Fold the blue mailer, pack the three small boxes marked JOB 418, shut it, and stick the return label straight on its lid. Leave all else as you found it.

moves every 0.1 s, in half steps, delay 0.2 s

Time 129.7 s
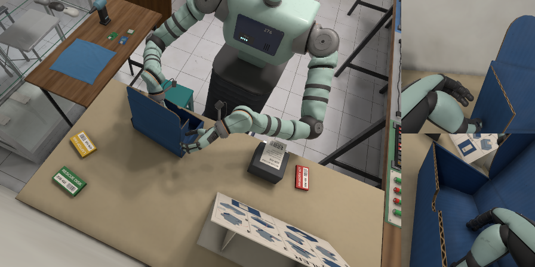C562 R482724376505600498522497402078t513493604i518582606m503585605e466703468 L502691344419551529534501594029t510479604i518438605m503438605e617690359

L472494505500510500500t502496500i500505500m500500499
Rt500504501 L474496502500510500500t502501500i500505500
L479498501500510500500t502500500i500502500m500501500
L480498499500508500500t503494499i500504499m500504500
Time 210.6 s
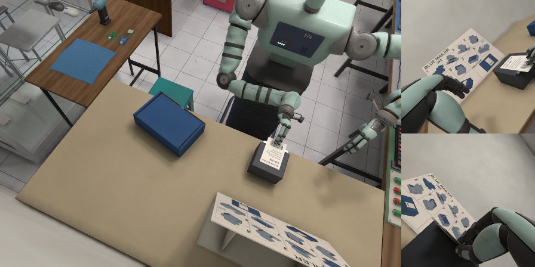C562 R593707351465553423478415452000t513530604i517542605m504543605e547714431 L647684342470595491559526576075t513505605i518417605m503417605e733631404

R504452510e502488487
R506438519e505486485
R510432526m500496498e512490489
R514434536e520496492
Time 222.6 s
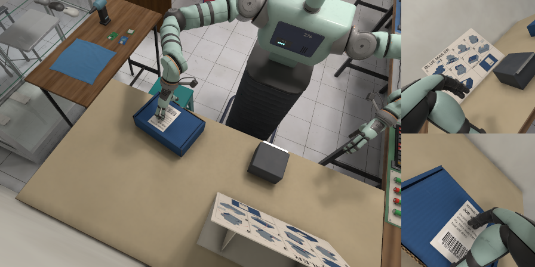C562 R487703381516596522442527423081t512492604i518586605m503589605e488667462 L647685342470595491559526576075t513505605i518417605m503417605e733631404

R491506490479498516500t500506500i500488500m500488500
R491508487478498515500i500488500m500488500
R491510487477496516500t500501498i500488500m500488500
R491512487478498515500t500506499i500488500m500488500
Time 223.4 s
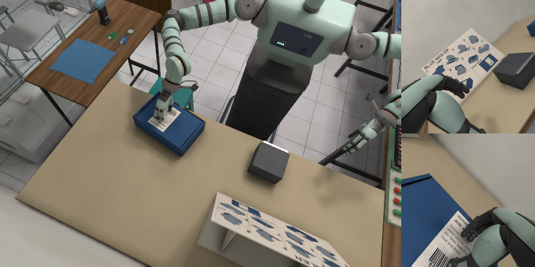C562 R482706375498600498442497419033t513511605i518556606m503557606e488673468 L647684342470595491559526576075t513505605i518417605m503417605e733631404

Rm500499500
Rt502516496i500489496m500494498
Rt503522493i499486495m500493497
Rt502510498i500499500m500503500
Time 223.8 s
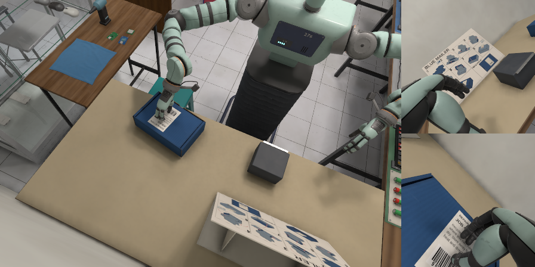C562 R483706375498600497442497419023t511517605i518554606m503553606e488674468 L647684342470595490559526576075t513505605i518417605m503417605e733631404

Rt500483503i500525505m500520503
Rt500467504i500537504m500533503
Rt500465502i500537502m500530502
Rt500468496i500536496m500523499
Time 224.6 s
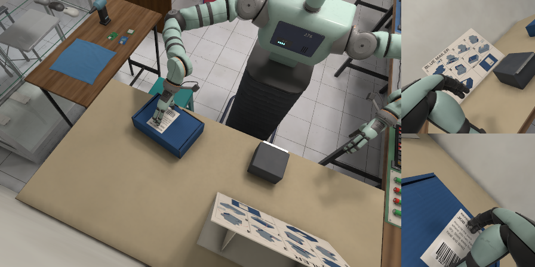C562 R483706375497600497442496419081t513490603i518591604m504580605e488674469 L647684342470595490559526576075t513505605i518417605m503417605e733631404

Rt500503501i500493503
Ri500494502m500498501
Rt500508502i500492502m500492502
Rt500514503i500489503m500490502
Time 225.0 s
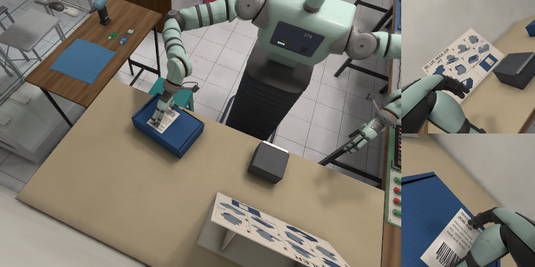C562 R483707375497600497442496419081t513490604i518588604m504592604e488674469 L647684342470595490559526576075t513505605i518417605m503417605e733631404

Rt500514503i500490502m500490502
Rt500510502i500494501
R498502504t500504501i500499500m500495501
R497470506501498499500t500501501i500501500m500497501
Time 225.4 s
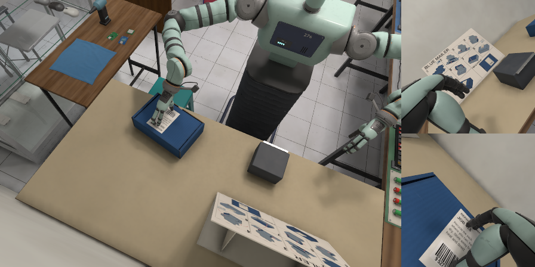C562 R482707374497600497442496419076t513496605i518581607m504588604e488674469 L647684342470595490559526576075t513505605i518417605m503417605e733631404

R494432514499496499500t500499500i500503500m500499501
R485424543493492498500t500494499i500505499m500502500
R480436573487486498500
R481446583483480499500
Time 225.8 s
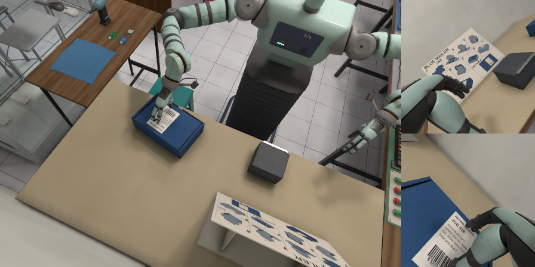C562 R482700375498600497443496418072t513499606i518582606m504584606e487670470 L647685341471595491559526576075t513505605i518417605m503417605e733631404

R491452576483478499500
R533466554486476497500t500499500e509454581
R575482532487472495500e508474550
R592492521489470494500e509482540
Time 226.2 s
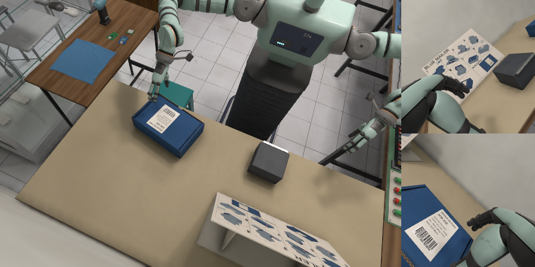C562 R478688391499599485454486412080t513493604i518585605m504586606e486658492 L647684342470595490559526576075t513505605i518417605m503417605e733631404

R597492523489468494500e508492533
R596492526488468492500e507508529 Le499502499
R588492525488470492500e506522522
R553496517493482495500e501522510
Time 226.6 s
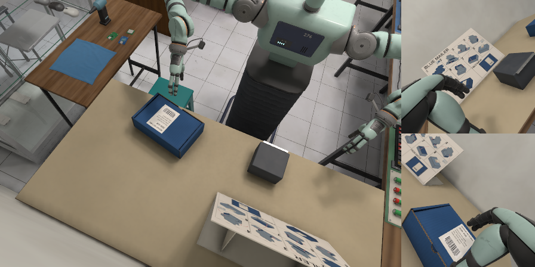C562 R497685396507597476474479406080t513493604i518586605m504586605e488653502 L647685341470595491559526576075t513505605i518417605m503417605e733631404

R518496505
hold
hold
hold
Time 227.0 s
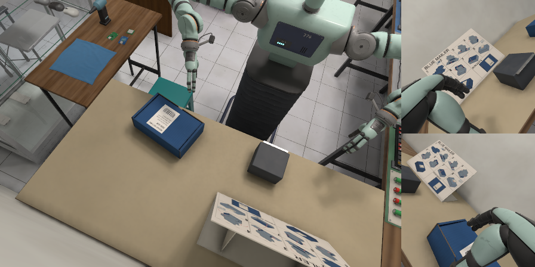C562 R509684399513595472487474404080t513493604i518586605m504586605e489656505 L647684342470595490559526576075t513505605i518417605m503417605e733631404

hold
R501498504
hold
hold
hold
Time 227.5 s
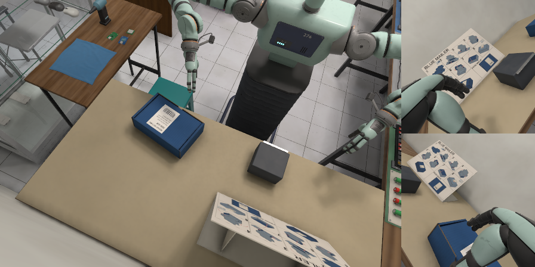C562 R509684399513595472487474404080t513493604i518586605m504586605e489656505 L647684342470595490559526576075t513505605i518417605m503417605e733631404

hold
hold
hold
hold
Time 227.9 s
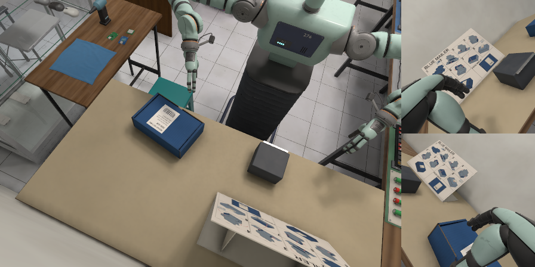C562 R509684399513595472487474404080t513493604i518586605m504586605e489656505 L647684342470595490559526576075t513505605i518417605m503417605e733631404

hold
hold
hold
hold
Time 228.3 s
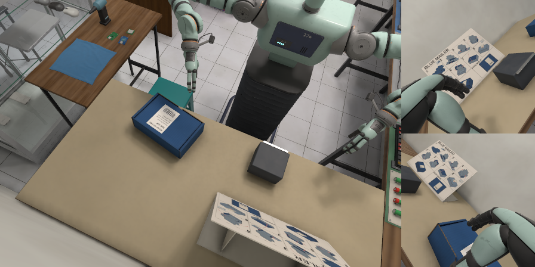C562 R509684399513595472487474404080t513493604i518586605m504586605e489656505 L647684342470595490559526576075t513505605i518417605m503417605e733631404

done
